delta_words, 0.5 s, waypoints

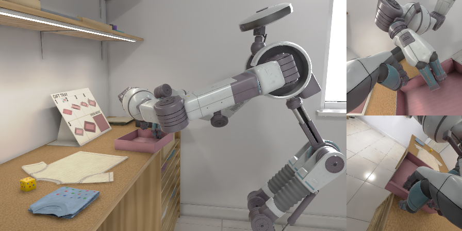R -72 398 1663, 2 100 4, -32 4 -95, 31, tips 21 33 153, 30 83 155, 6 85 154. L -164 360 1686, 5 97 25, -25 26 -93, 0, tips 19 -55 152, 31 -63 155, 5 -64 152. Base. Camera 428, 0 17 98, 100 0 0

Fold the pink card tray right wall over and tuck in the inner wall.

R left 2 down 1 away 1 tipaway 0 close 1t500500500i500499500m500499500 L left 3 up 31 near 26 tipnear 1 ccw 2 tipright 1 open 27t503527502i501473502m501477502
